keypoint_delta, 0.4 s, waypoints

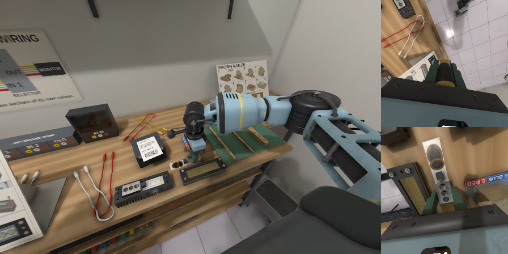R 14 442 347, 0 100 -1, -34 1 94, 33. L -382 212 18, 0 100 1, -24 1 -97, 29. Base. Head -21 39. Camera 472, 0 63 77, 100 0 0

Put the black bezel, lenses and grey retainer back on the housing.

R486449488489500530510499469 L500500500507499528493500472 B500500500
